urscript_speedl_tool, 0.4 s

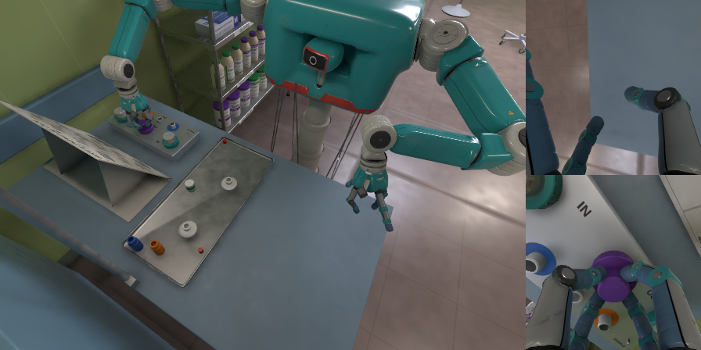R -421 646 703, 0 100 0, -92 0 39, 25, tips 0 -18 122, 19 0 122, 0 20 122, -19 0 122. L 297 585 328, 12 92 -37, -97 4 -23, 36, tips 0 25 124, 96 0 108, 0 -24 123, -96 0 108. Base. Camera 1578, 3 81 59, 100 -3 0

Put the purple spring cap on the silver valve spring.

speedl(in_tool([0.001, 0.000, 0.001, 0.00, 0.02, 2.07]), a=5) # right
rq_move(235) # right
set_thumb([0.000, -0.037, 0.023]) # right
set_index([0.051, 0.000, 0.035]) # right
set_middle([0.000, 0.052, 0.040]) # right
set_ring([-0.049, 0.000, 0.037]) # right
speedl(in_tool([0.000, 0.000, 0.000, 0.00, 0.00, 0.00]), a=5) # left
rq_move(182) # left
set_thumb([0.000, 0.000, 0.000]) # left
set_index([0.000, 0.000, 0.000]) # left
set_middle([0.000, 0.000, 0.000]) # left
set_ring([0.000, 0.000, 0.000]) # left
set_base([0.000, 0.000, 0.000])
